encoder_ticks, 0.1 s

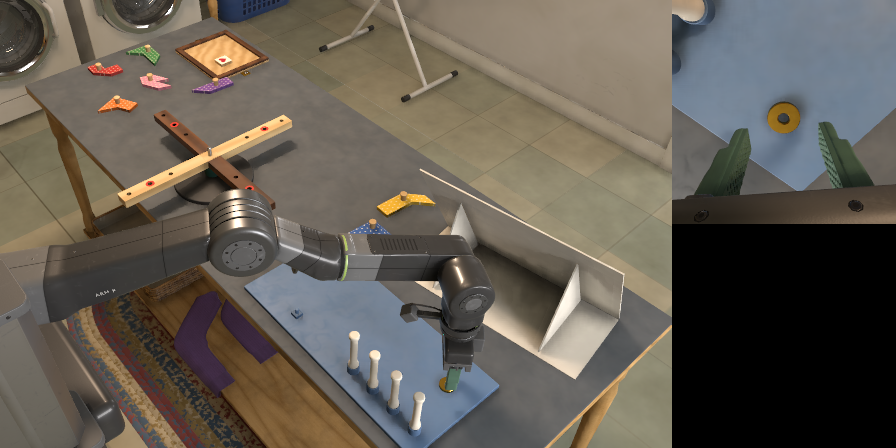R joints 120 88 13 0 79 15, -382 -640 63, 0 0 -100, 71 -70 0, 54. Torso joints 541. Camera -813 -11 1128, 56 -46 -69, -64 -77 0
3410,3050,2194,2045,2946,2215,54,541

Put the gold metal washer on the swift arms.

3410,3067,2186,2045,2939,2215,54,541
